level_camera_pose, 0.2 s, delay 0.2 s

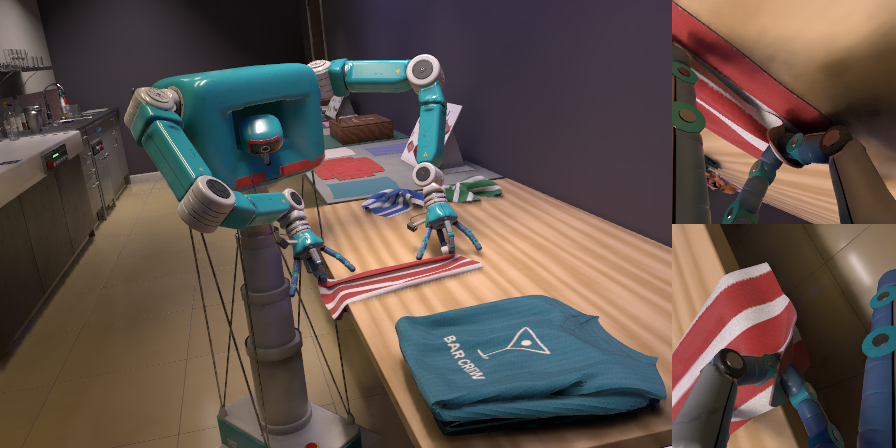R -87 538 1343, 37 76 -54, -18 63 76, 0, tips 0 -6 120, 83 0 119, 0 2 118, -75 0 122. L 235 537 1446, 13 79 -60, -15 61 78, 0, tips 0 3 118, 83 0 119, 0 -5 120, -75 0 122. Base. Camera 1357, -3 29 96, 99 11 0
R478635586537576446482563576000t500500500i500500500m500500500r500500500 L559634612513579440485561578000t500500500i500500500m500500500r500500500 B500500500

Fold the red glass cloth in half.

R478631586536576446482563576000t500522482i502500498m500472472 L559631611513579440485561578000t500482485i502500498m500530471r499500500
